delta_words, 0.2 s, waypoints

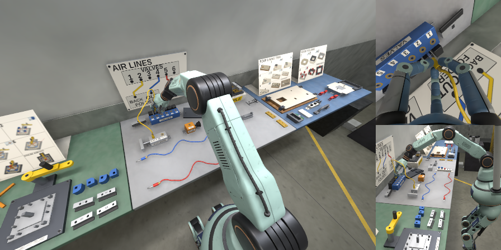R -221 549 650, -58 77 26, -65 -63 42, 13, tips 0 -19 146, 13 0 148, -12 -3 146. Base. Head -25 48. Camera 1522, 0 74 67, 100 0 0

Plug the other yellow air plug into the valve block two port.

R right 2 down 9 away 1 close 13t500501500i486497494m512499493 E501500
